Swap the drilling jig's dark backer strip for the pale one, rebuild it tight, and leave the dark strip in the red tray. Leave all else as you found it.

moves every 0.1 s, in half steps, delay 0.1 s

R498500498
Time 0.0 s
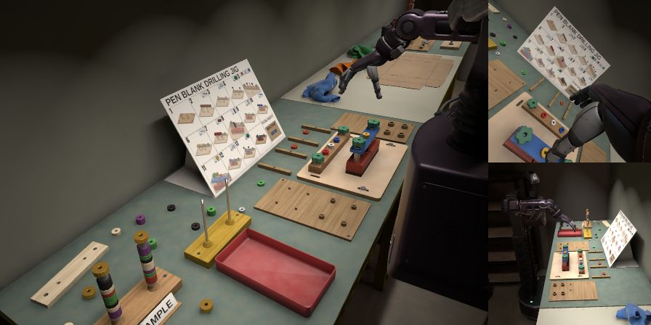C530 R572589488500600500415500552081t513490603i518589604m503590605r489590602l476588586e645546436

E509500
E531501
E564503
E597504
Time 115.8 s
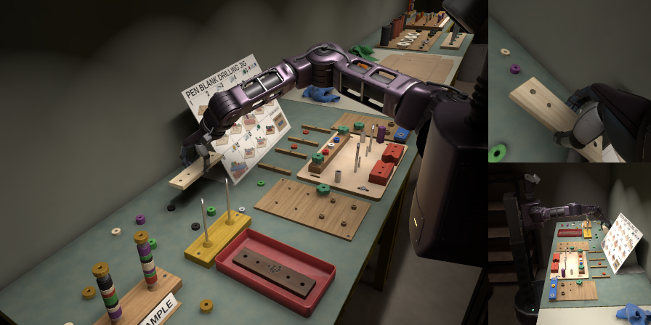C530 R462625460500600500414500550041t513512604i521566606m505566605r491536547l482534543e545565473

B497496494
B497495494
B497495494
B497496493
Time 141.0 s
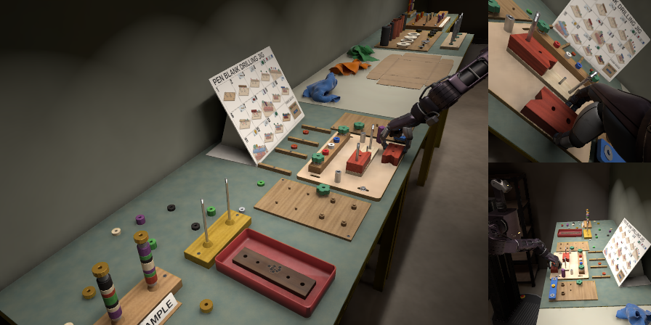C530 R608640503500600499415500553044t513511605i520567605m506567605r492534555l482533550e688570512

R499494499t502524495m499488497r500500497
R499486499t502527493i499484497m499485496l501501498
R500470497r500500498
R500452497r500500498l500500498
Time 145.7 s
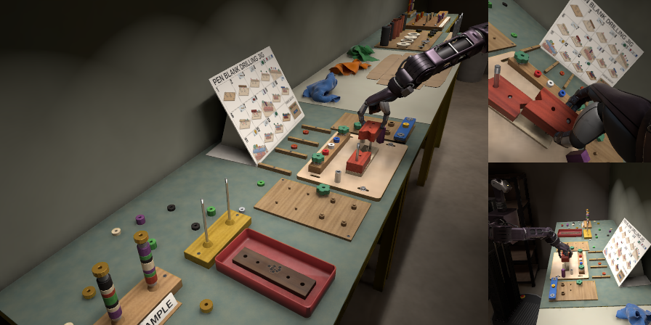C530 R591623509497600494415500553041t512512604i520566605m505566605r491536547l482535542e676559511

R500542497
R500540497
R500538497
R500536497e494518503
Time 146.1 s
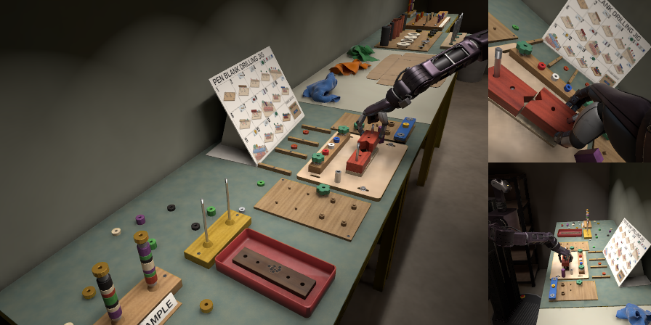C530 R591632509497600494415501553041t512512604i520566605m505566605r491536547l482535542e675564512

R500528497e493514502
R499518499e496512502
R500508497e501508501
R500502497e500502500
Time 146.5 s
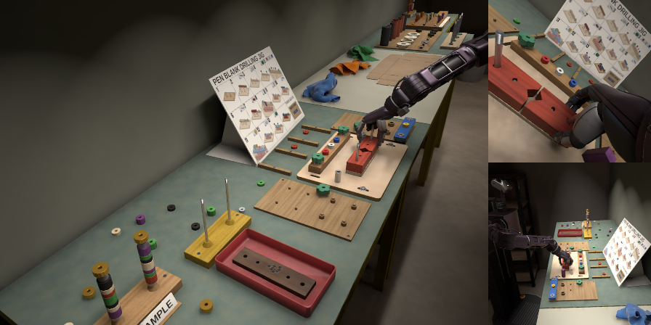C530 R591637509497600494415501553041t512512604i520566605m505566605r491536547l482535542e674567512

Re503498500
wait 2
Rt501512498i500494499m500494499
R499496499t499500500i500499500m500499500
R499490499t500498500i500502500m500502500
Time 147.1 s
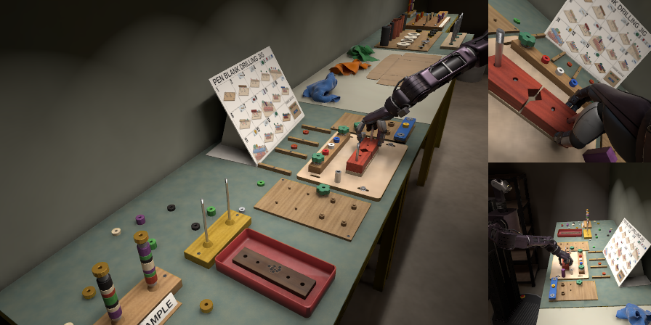C530 R591637509497600494415500553041t512512604i520566605m505566605r491536547l482535542e674567512

R501482499501502501500t500497500i500505500m500504500
R507468504500510500500t501492500i500510500m500510500r500500501l500500501
R513456512501518499500i500507500m500508500r501497503l500498504
R519456520503528497500t500496500m500504500r500498505l500499503
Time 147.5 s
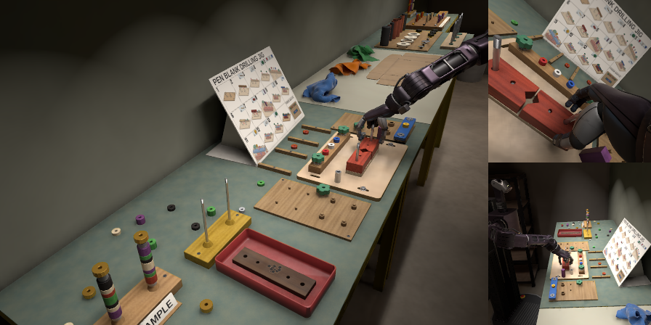C530 R591634510497600495417500555051t512507604i520571606m505571605r491536547l482535543e675566512

R525464526503534497500r500499503l501499505
R528474531501538496500t500501500r500500502e514480497
R530480533501540496500r500501503l501499503e504482496
R528486531504540496500t500501500l500499502
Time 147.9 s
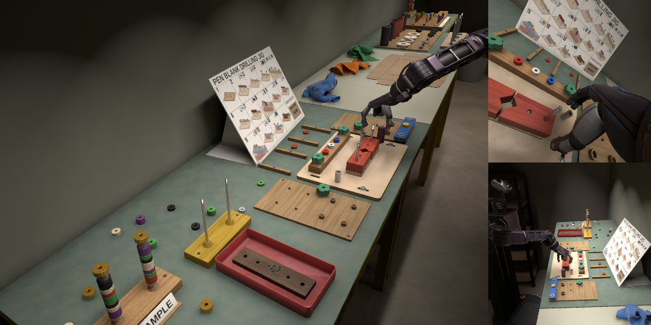C530 R596627515498600496431501572059t513503604i520575605m505575605r492534551l482533548e678562511

R527490530504538496500r500500503l500500501
R527496530506538497500l500500501
R525504529504536498500
R519512520503526497500
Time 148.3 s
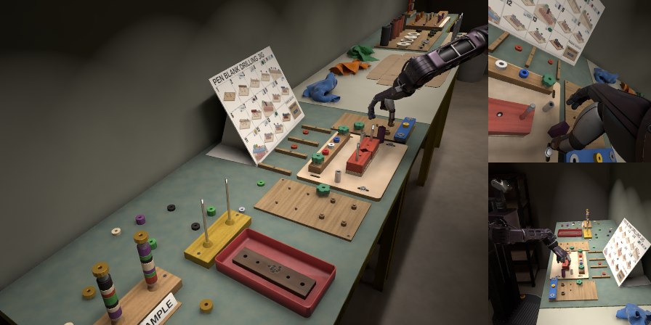C530 R602625522499600499453500588058t513504604i520575605m505575605r492534555l482533550e678560511

R510516509501514499500
hold
R500504497
hold
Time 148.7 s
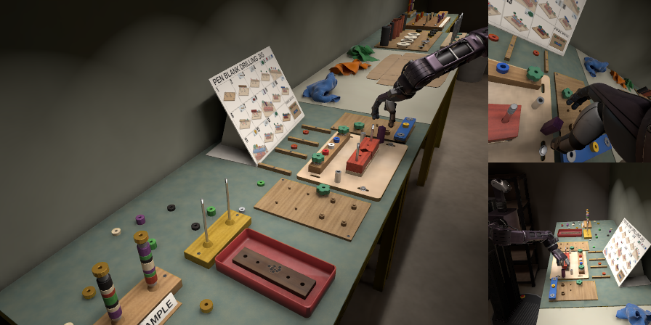C530 R605627525500600500465500594058t513504604i520575605m505575605r492534555l482533550e678562511

hold
R498506496500504500500t500512500i500489500m500488500
R500514494500508500500
R498526496500508500500t500511500i500489500m500489500
R500532497i500498499m500497499
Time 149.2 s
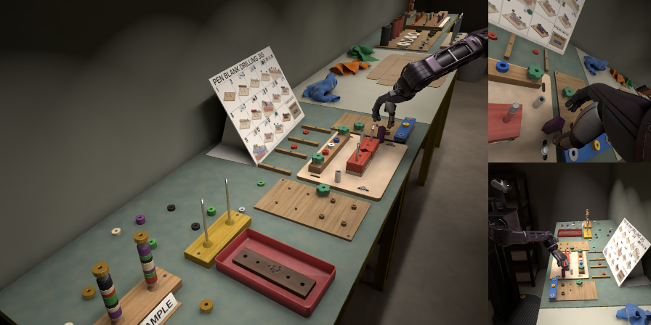C530 R605628525500600500466500594047t513509605i520569606m505569606r492534555l482533550e677562511

R500530497t500502500i500497500m500498500e490510502
R500522497t500506499i500495499m500496499
Rt501516496i499490498m500491497r500500498l500500498
R500504497t500505500i500498500m500498500r500499500l501500500
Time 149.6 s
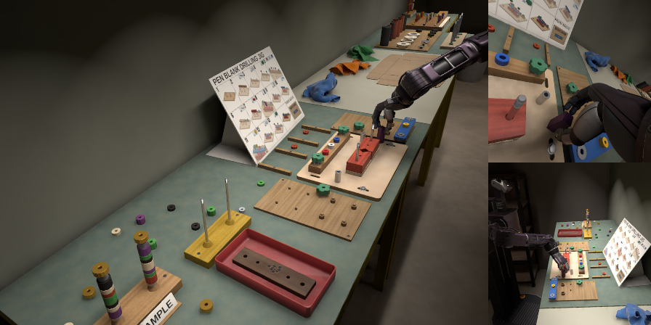C530 R605635525500600500469500595031t513518604i520561605m505561605r492534555l482533550e675565512

Rt500495501i500503501m500503501r500500501
Rl500500501
hold
Rt500505500i500496500m500496500
